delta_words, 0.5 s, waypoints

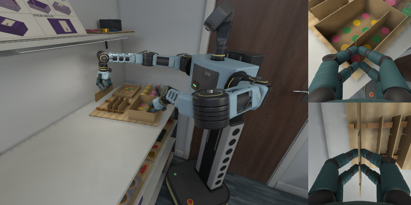R -348 400 935, -13 99 4, 95 13 -28, 0, tips 19 -7 130, 19 7 130, -19 7 130, -19 -7 130. L 4 449 754, -36 71 61, 86 -1 51, 0, tips 19 4 130, 19 -9 131, -19 -7 130, -19 7 130. Base. Camera 555, 0 48 88, 100 -1 0

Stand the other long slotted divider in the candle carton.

R right 206 down 1 near 53 tipnear 1 cw 11 tipright 1 open 1t500509496i500486493m500486493r500513493 L down 1 tipaway 0t500498499i500504499m500504499r500496499
